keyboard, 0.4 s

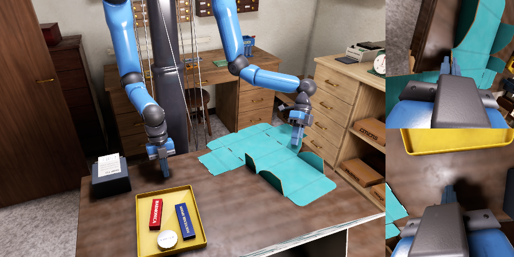R -133 654 727, 11 97 -24, -95 3 -31, 0. L 386 639 862, -23 83 -51, -77 -47 -42, 7. Base. Camera 1536, -3 54 84, 100 5 0

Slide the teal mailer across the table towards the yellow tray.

L> a34 f5 s32 k5 e4 j11 x1
